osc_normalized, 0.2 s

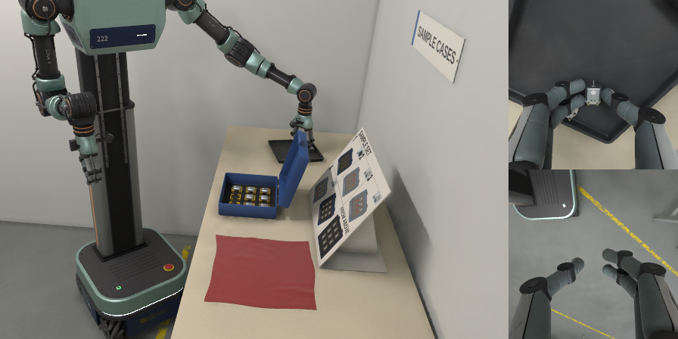R 354 -235 127, 0 0 -100, 100 1 0, 23, tips 0 -21 145, 12 20 147, -12 20 147. L 362 651 21, 0 0 -100, -100 -9 0, 20, tips 0 19 145, 12 -18 146, -12 -18 147. Base. Camera 1625 -606 845, -69 55 -47, 60 80 5

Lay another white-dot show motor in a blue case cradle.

[0.000, 0.000, 0.000, 0.000, 0.000, 0.000, 0.63, 0.000, 0.000, 0.000, 0.000, 0.000, 0.000, 0.000, 0.000, 0.000, 0.000, 0.000, 0.000, 0.000, 0.000, 0.000, 0.79, 0.000, -0.005, 0.000, 0.000, 0.011, 0.004, 0.000, 0.022, 0.000, 0.000, 0.000, 0.000]
